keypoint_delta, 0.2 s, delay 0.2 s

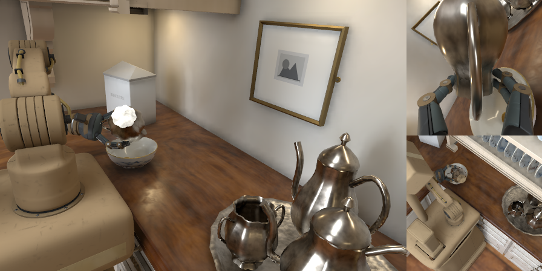R -195 310 706, 100 7 -3, -7 76 -65, 58, tips 0 -37 122, 10 36 123, -10 34 123. Camera 1341, 2 41 91, 100 -6 0

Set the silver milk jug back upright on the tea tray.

R515485492500499465501500528t500528494i500478496m500478496
